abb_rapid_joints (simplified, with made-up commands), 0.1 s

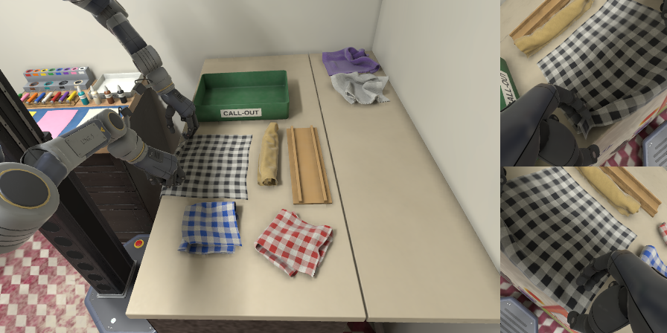R joints 43 56 -134 110 12 -62 94, 301 -57 35, -23 8 -97, 96 19 -21, 37, tips 15 21 124, 24 73 126, 6 73 125, -10 40 66, -21 39 59. L joints 90 50 -139 114 17 -52 49, 303 160 35, -23 -8 -97, -96 21 20, 36, tips 15 -21 124, 24 -72 125, 6 -72 126, -10 -40 66, -21 -39 60. Torso joints 808. Base. Camera 602 -631 641, -8 71 -70, 100 4 -7
T_ROB_R: MoveAbsJ [43.2,56.2,-134.3,110.5,12.3,-61.7,94.4], v10, fine, tool0;
T_ROB_R: g_MoveTo 36.7;
T_ROB_R: Set_thumb [15.2,20.9,124.5];
T_ROB_R: Set_index [23.7,72.5,125.6];
T_ROB_R: Set_middle [6.5,72.7,125.0];
T_ROB_R: Set_ring [-9.8,40.4,65.8];
T_ROB_R: Set_little [-21.5,39.4,59.5];
T_ROB_L: MoveAbsJ [90.4,50.0,-139.0,113.9,17.3,-51.5,48.6], v10, fine, tool0;
T_ROB_L: g_MoveTo 36.3;
T_ROB_L: Set_thumb [14.9,-20.8,124.1];
T_ROB_L: Set_index [23.6,-72.1,125.1];
T_ROB_L: Set_middle [6.1,-72.2,125.5];
T_ROB_L: Set_ring [-9.8,-40.3,66.1];
T_ROB_L: Set_little [-21.3,-39.1,59.6];
Set_torso [808.2];
Set_base [0.0,0.0,0.0];

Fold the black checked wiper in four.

T_ROB_R: MoveAbsJ [43.8,56.2,-134.7,110.9,11.4,-61.4,94.7], v30, fine, tool0;
T_ROB_R: Set_thumb [15.1,21.0,124.5];
T_ROB_R: Set_index [23.7,72.6,125.6];
T_ROB_R: Set_middle [6.5,73.1,125.0];
T_ROB_R: Set_ring [-9.9,39.6,65.7];
T_ROB_R: Set_little [-21.0,39.6,58.7];
T_ROB_L: MoveAbsJ [90.6,50.0,-139.3,114.0,17.1,-51.4,48.6], v20, fine, tool0;
T_ROB_L: g_MoveTo 36.6;
T_ROB_L: Set_thumb [15.1,-20.2,124.7];
T_ROB_L: Set_index [23.6,-72.2,125.1];
T_ROB_L: Set_middle [6.1,-72.0,125.6];
T_ROB_L: Set_ring [-9.8,-40.4,65.5];
T_ROB_L: Set_little [-20.9,-39.2,58.9];
